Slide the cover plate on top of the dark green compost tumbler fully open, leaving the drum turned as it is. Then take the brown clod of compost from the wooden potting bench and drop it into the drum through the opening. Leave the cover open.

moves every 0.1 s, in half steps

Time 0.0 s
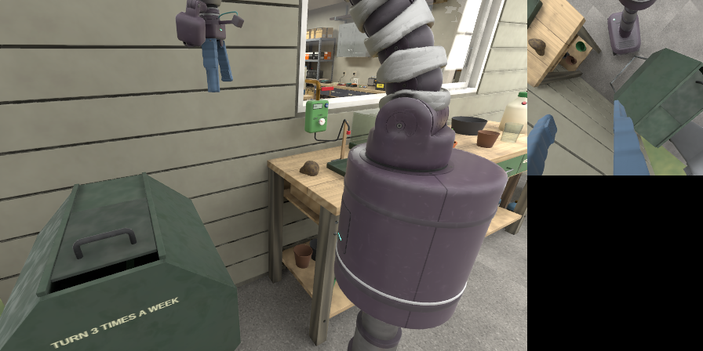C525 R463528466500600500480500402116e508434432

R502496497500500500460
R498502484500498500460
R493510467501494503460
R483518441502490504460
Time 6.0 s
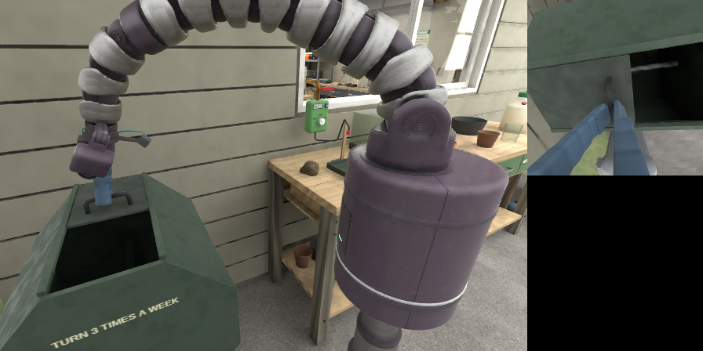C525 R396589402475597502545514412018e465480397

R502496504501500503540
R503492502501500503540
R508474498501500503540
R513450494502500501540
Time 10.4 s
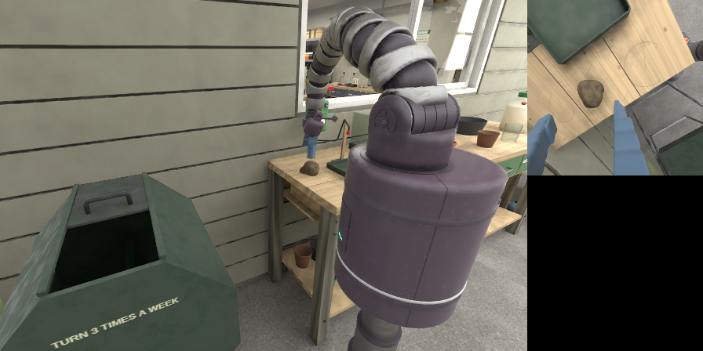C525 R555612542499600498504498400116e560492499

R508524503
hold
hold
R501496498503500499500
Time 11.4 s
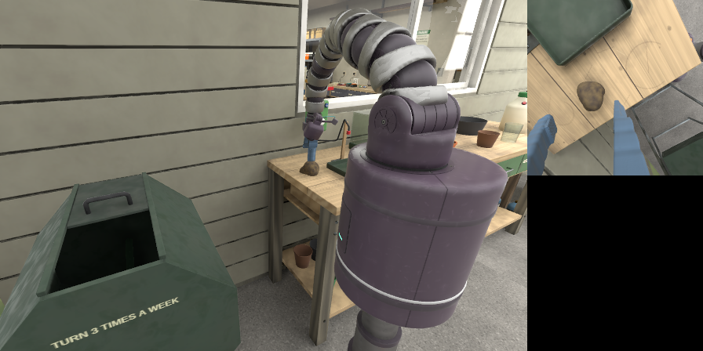C525 R556615542500600500503500400116e560494499

hold
hold
hold
R516506505500496500500
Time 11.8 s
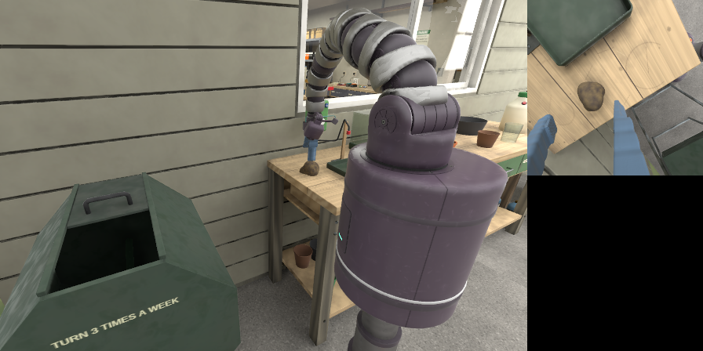C525 R556615542500600500504500400116e560494499

R529520514500492500500
R529548514500492500500e519548522
R519570507500492500500e513564520
R511570502502494501500e500566514
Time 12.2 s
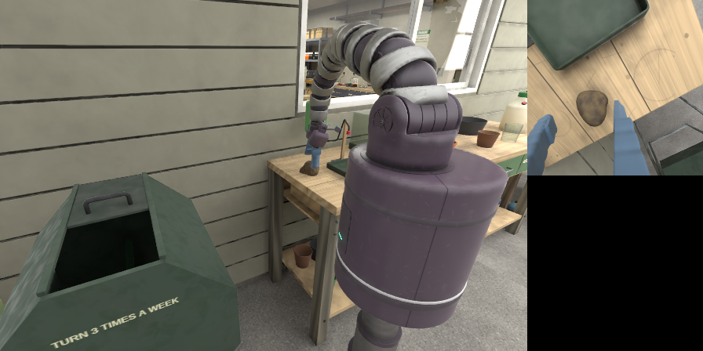C525 R561627545500600499510499400116e563504503

R502556504
R500534512
R499514521
R499502516
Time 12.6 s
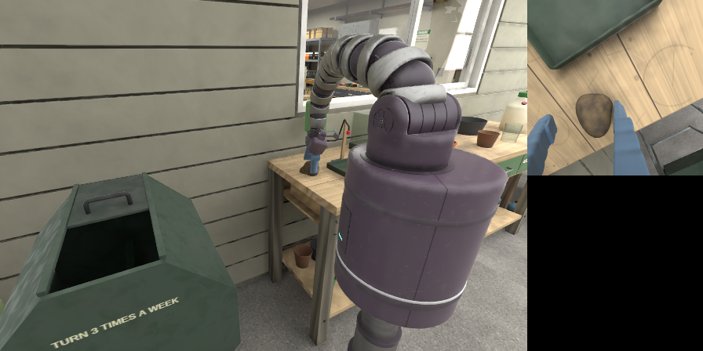C525 R561634548500600499510499401116e562514505

hold
hold
R501496498500500500460
R501496498500500500460
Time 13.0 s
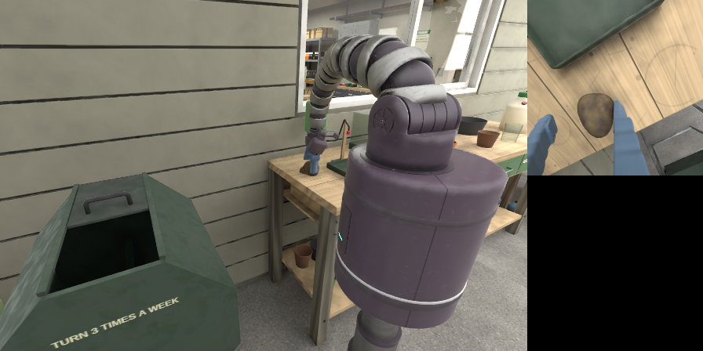C525 R561634549500600500510500401115e562514505

R501498498500500500460
R502496497502500501461
hold
R502496497500500500500
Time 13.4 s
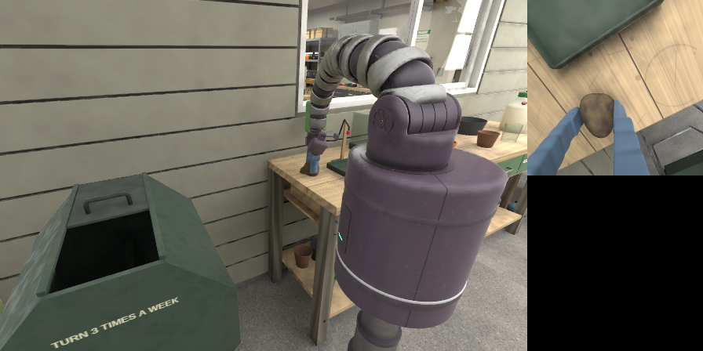C525 R561634549500600500510500401068e562514505

hold
hold
R501496498
R501496498500500500496
hold
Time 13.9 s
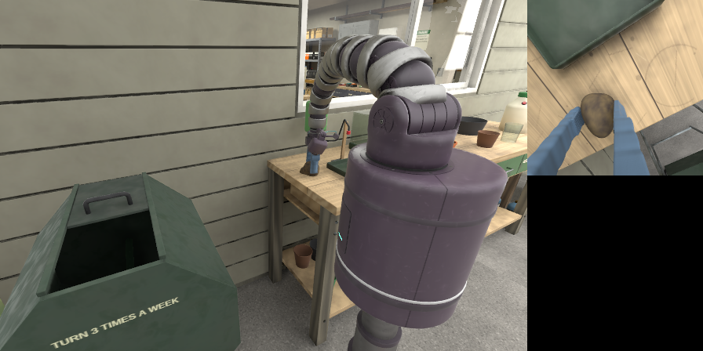C525 R561634549500600500510500401066e562515505

hold
hold
hold
R502474497
R502450497
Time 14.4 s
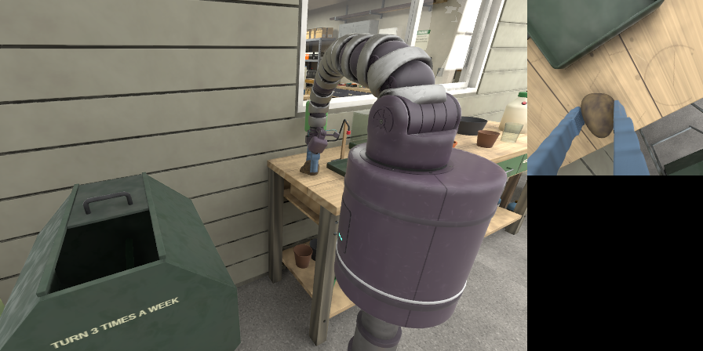C525 R561631549500600500510500401066e562513505

R501426498
R502412501
R503422499
R505448496
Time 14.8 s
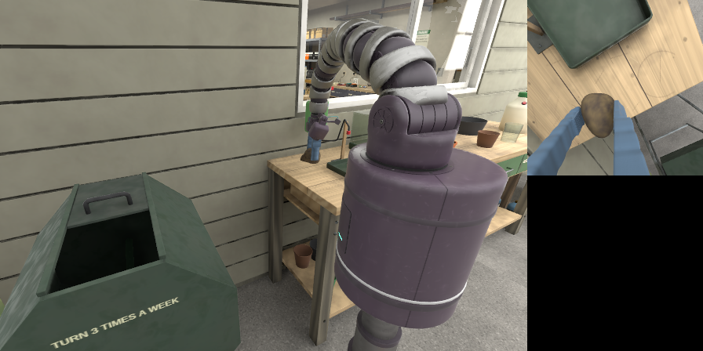C525 R561616549500600500510500401066e563500503

R503472499
R500488500
hold
R501494498
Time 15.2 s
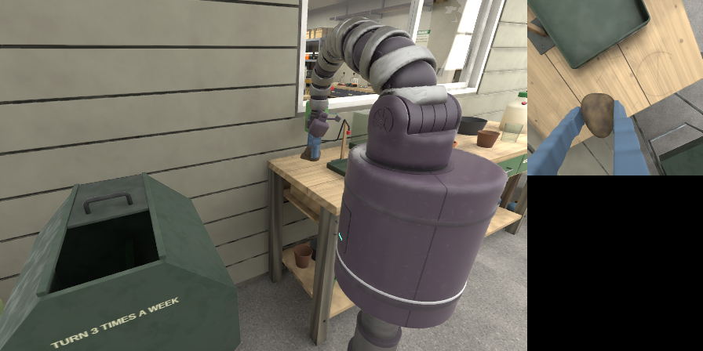C525 R561614549500600499510499401066e563498503

R499492494
R490490479
R476486460502498501500
R458480435500496500500
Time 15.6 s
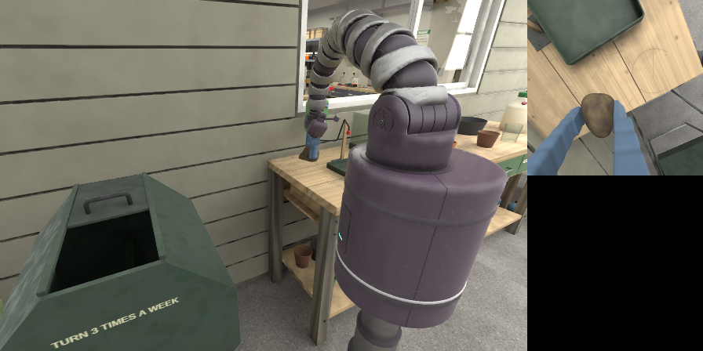C525 R557613544500600501511501401066e562494501

R445472419500494500500
R440472412497494501500
R439472413497496501500
R439474413496496502500
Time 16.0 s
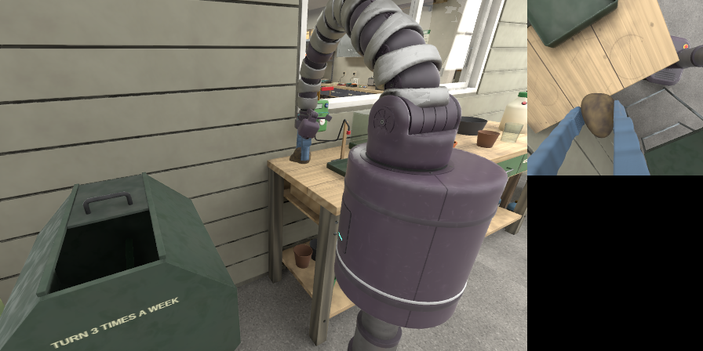C525 R544608525501600502515502401066e555482491

R436470411496494502500
R438472408496494502500
R436470411499494502500
R437474409497494501500
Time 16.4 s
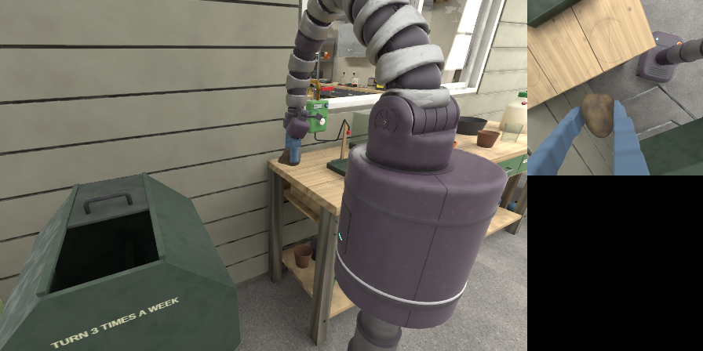C525 R530602506500600502519501402066e544472479

R437472409
R434472410496496502500
R436474407496494502500e445474441
R434472410496494502500
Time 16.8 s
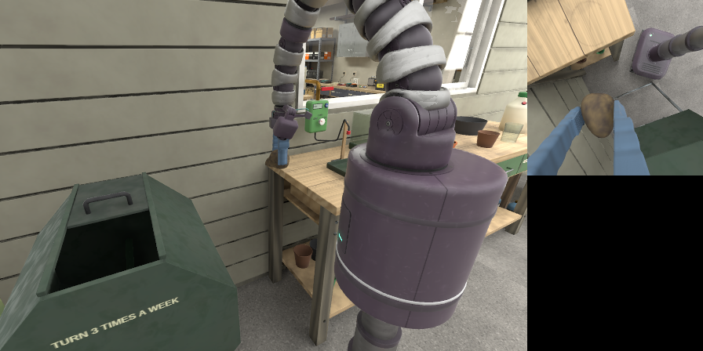C525 R517597487500600501523501403066e532465466

R435472408497494501500
R435472408499494502500
R434470410498494503500
R433472409496494502500
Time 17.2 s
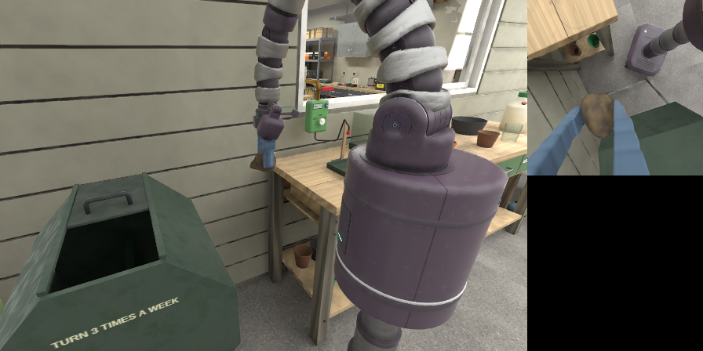C525 R503592467500600501527501404066e520459449

R434474407496494502500
R435474408497494501500
R435472408499494502500e454482423
R434472410498496503500e459484424
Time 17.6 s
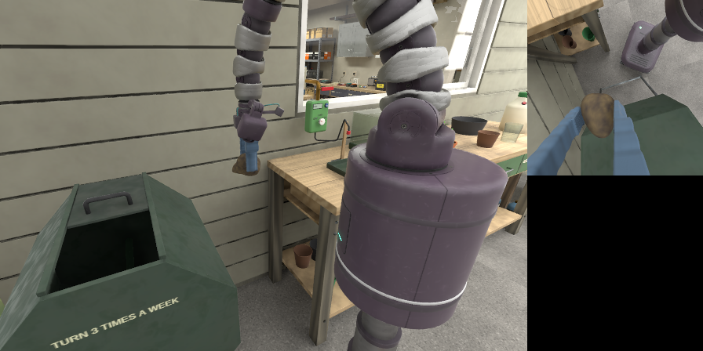C525 R489587448501600502531501405066e510455432

R434472407496496502500
R434472407496494502500
R435472408496494502500
R435474406497494501500
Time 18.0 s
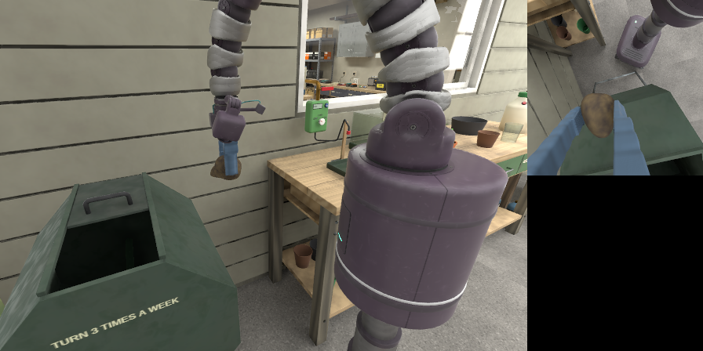C525 R475582429500600501534501406066e502452414

R436476407499494502500
R435476406498494503500e469498423
R434476407496494502500
R435478406496494502500
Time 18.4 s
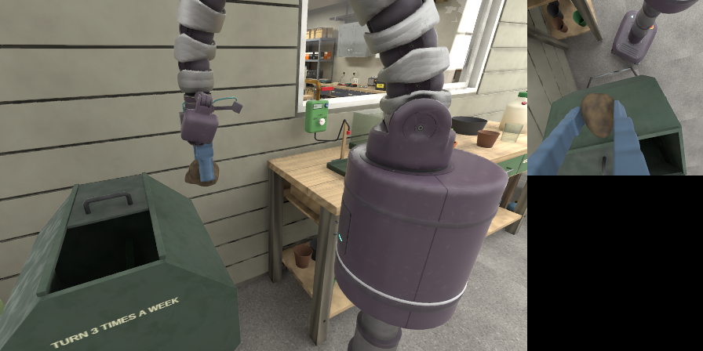C525 R462577410501600501538501408066e495451397

R433480405496494502500
R433482405498494503500
R435486406499494502500
R431486403496494502500
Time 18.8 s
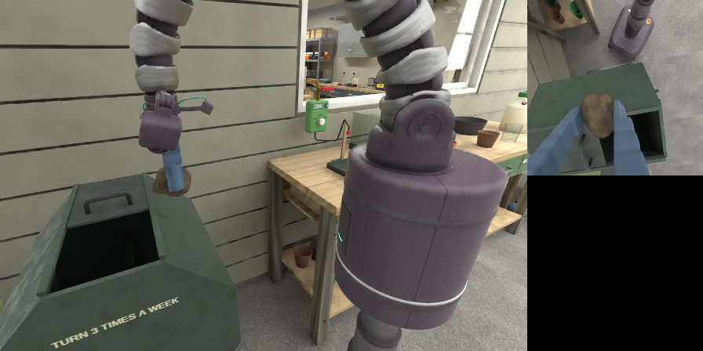C525 R447575390501600502542501409066e489453382

R435490406496494502500
R435492406496494502500
R433496405
R436512407
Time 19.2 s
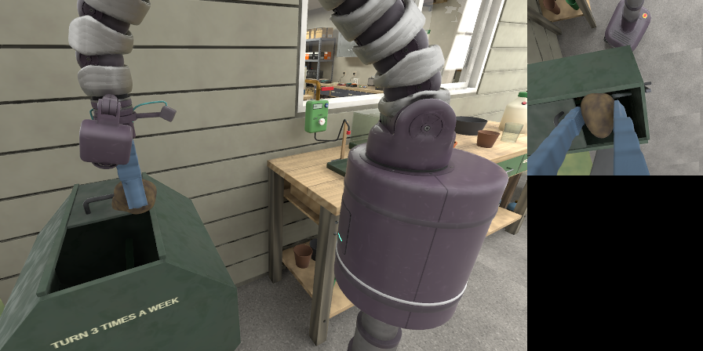C525 R433575371501600502544501410066e481459371

R443526415
R459558438
R474584462
R490602482
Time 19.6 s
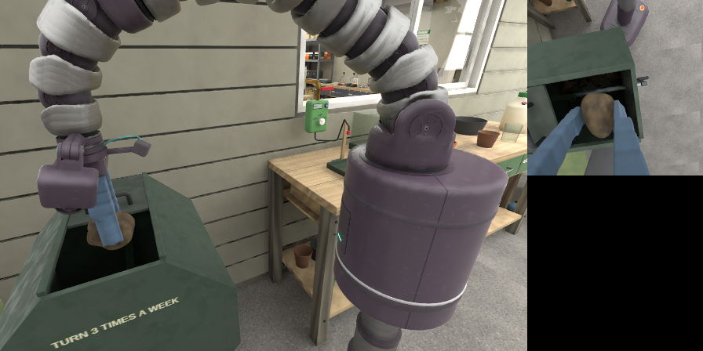C525 R425587360502600501545500411066e472473367

R495602492
R502606497
R499604497500498504500
R501592498
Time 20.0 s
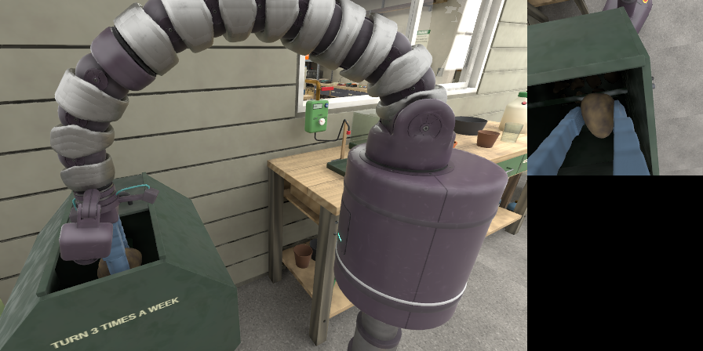C525 R425613359501600501545500411066e467491367

R499574497
R501560498
R501542498499500502530
R501522498
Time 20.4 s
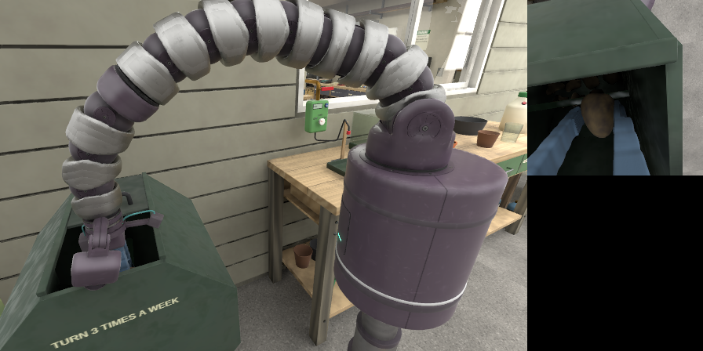C525 R425626359500600500545500411071e464502368

hold
hold
hold
hold
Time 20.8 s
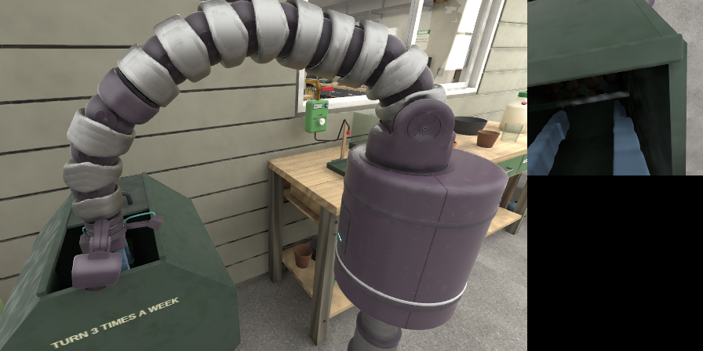C525 R425626359500600500545500411096e464503368

hold
hold
hold
hold
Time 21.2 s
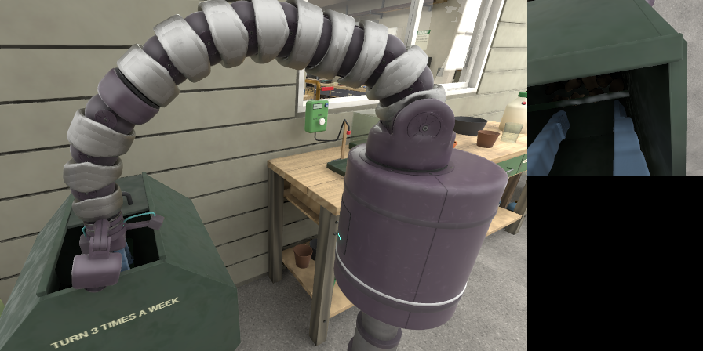C525 R425626359500600500545500411096e464503368

R502496504
hold
hold
hold
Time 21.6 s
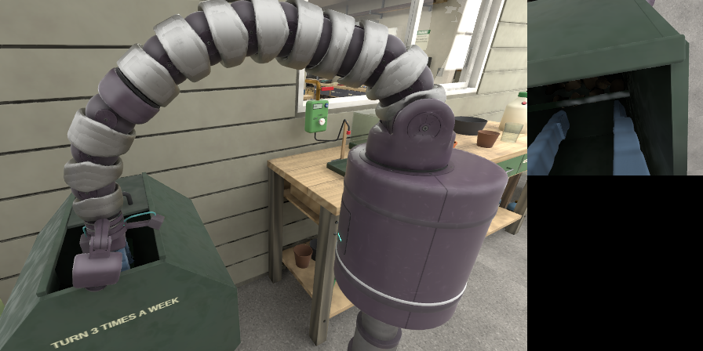C525 R425626359500600500545500411096e464503368

R503474502
R503448502
R503420499
R501400498
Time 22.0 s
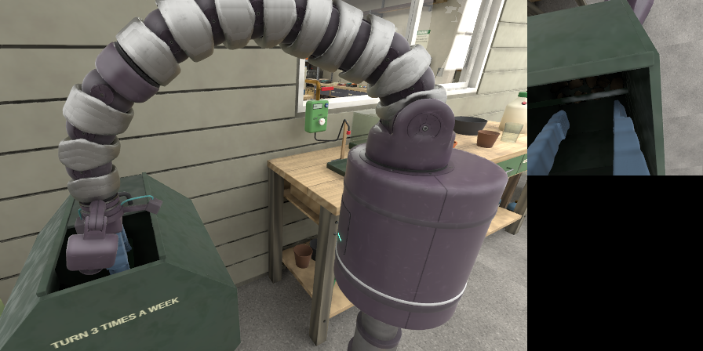C525 R424614359499600500545500411096e466495367

R503390499
R504388500
R503388502
R505388503
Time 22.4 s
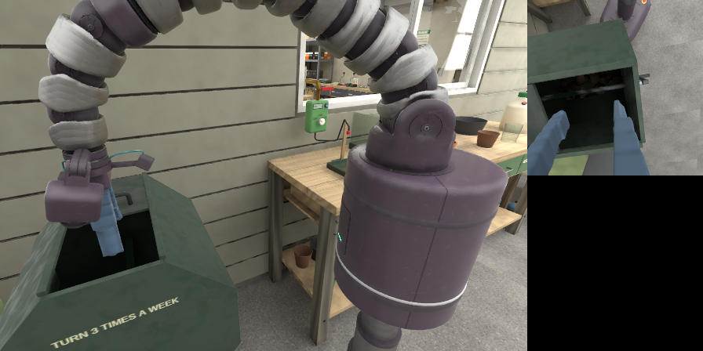C525 R424590359498600500545501411096e472477366

R504390500
R504400500
R503420502
R504444500
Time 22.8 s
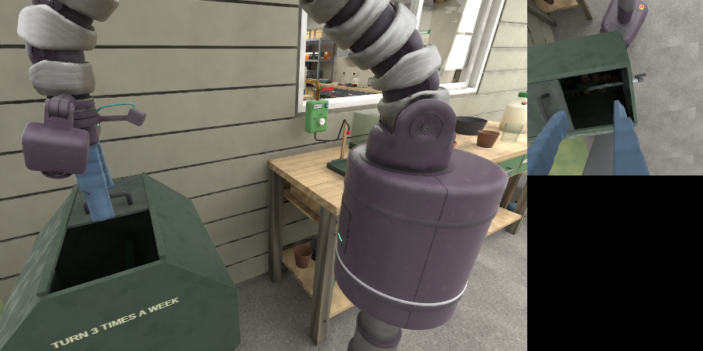C525 R425571359499600500545501411096e477463366

R503472499
R502488501
hold
hold
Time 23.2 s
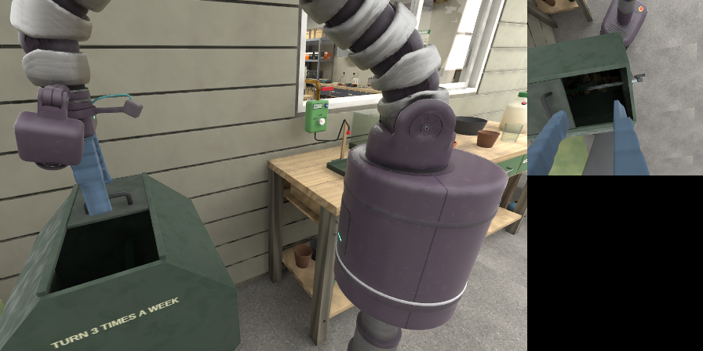C525 R424569359500600500545500411096e477462367

hold
hold
hold
R505498503
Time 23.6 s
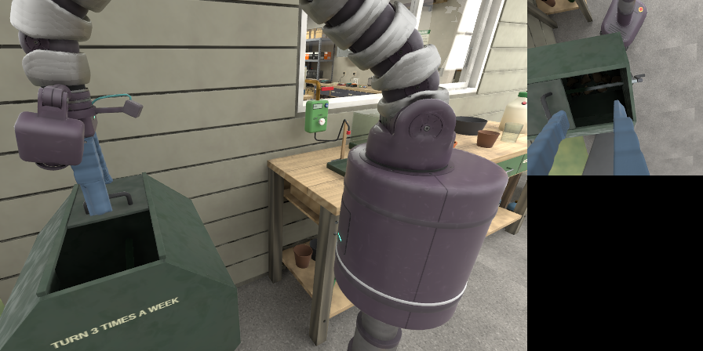C525 R425569359500600500545500411096e477462367

hold
hold
hold
hold
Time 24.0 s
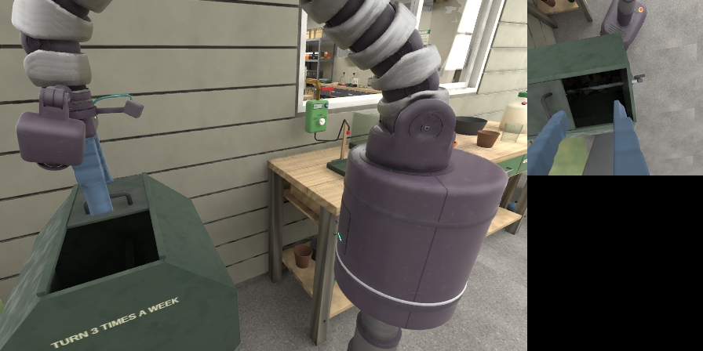C525 R425569359500600500545500411096e477462367

hold
hold
hold
hold
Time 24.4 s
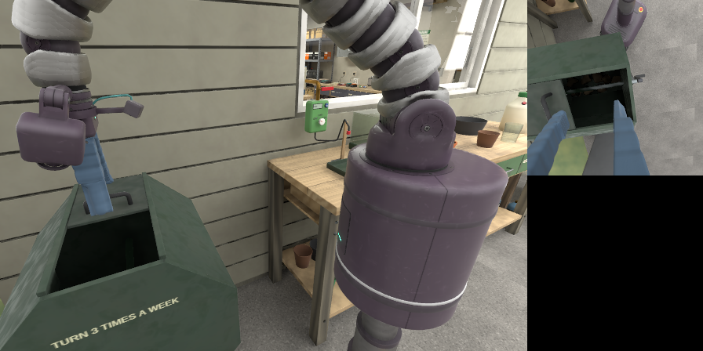C525 R425569359500600500545500411096e477462367

done
